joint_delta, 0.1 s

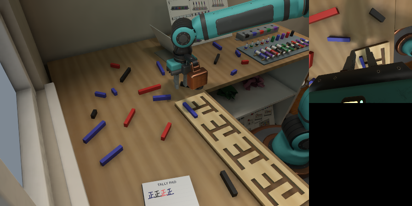R joints -38 1 107 0 74 -118, 521 355 85, -3 -3 -100, -40 -91 4, 30. Base. Camera 92 987 644, 51 -56 -66, -74 -67 -1

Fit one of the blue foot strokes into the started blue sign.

R556537456486520471500 B500500500
